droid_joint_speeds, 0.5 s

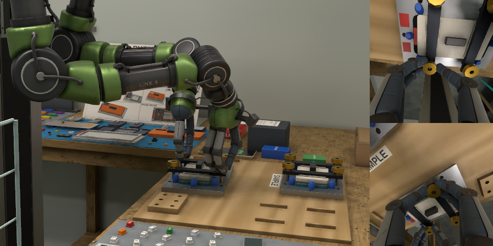R joints -32 -1 98 24 -65 141, 431 44 61, 0 0 -100, -40 -92 0, 17, tips 0 -15 143, 12 17 146, -12 22 147. L joints -9 -23 119 39 -86 103, 313 114 62, 0 0 -100, 7 -100 0, 17, tips 0 16 144, 12 -16 146, -12 -19 147. Torso joints 731. Base. Camera 669 -1224 411, -25 95 -20, 97 26 3

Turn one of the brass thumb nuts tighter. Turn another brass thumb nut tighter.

[0.06, 0.04, -0.04, 0.20, -0.20, -0.40, 0.97, 0.000, -0.038, 0.017, 0.000, 0.030, 0.011, 0.000, 0.048, 0.018, -0.03, -0.08, 0.05, -0.08, 0.27, 0.29, 0.97, 0.000, 0.041, 0.018, 0.000, -0.035, 0.014, 0.000, -0.045, 0.018, 0.000, 0.000, 0.000, 0.000]
